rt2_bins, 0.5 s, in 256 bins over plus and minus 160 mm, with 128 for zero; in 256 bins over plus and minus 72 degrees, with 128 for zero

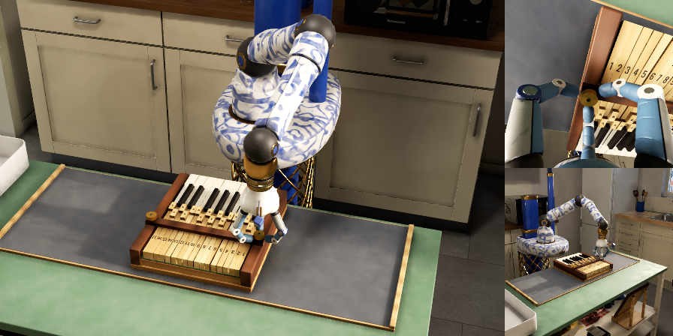R 563 147 86, 0 -1 -100, -28 -96 1, 33, tips 0 -24 133, 22 12 133, -21 12 133. Base. Camera 1909 507 1197, -80 -23 -55, -27 96 1

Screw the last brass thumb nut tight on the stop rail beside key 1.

0 128 128 128 128 128 230 196 128 128 128 128 128 128 128 128 128 128 128 128
